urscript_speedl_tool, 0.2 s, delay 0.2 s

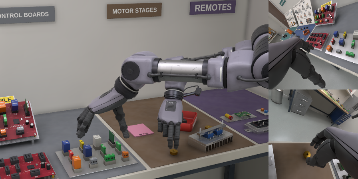R 144 572 1175, 1 100 0, -19 0 -98, 39, tips 15 20 124, 23 73 126, 5 73 125, -11 40 66, -27 38 59. L -72 448 970, 0 100 0, 99 0 -17, 96, tips 15 12 123, 26 -105 124, 5 -106 125, -16 -106 122, -40 -102 103. Base. Camera 1483, 1 32 95, 100 -2 0

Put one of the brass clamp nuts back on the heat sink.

speedl(in_tool([0.001, 0.002, 0.000, 0.00, 0.00, 0.00]), a=5) # right
rq_move(169) # right
set_thumb([0.000, 0.014, -0.002]) # right
set_index([-0.002, -0.011, -0.005]) # right
set_middle([0.000, -0.008, -0.002]) # right
set_ring([0.000, 0.000, -0.005]) # right
set_little([0.000, 0.000, 0.000]) # right
speedl(in_tool([0.000, 0.000, 0.000, 0.00, 0.00, 0.00]), a=5) # left
rq_move(0) # left
set_thumb([0.000, 0.000, 0.000]) # left
set_index([0.000, 0.000, 0.000]) # left
set_middle([0.000, 0.000, 0.000]) # left
set_ring([0.000, 0.000, 0.000]) # left
set_little([0.000, 0.000, 0.000]) # left
set_base([0.000, 0.000, 0.00])
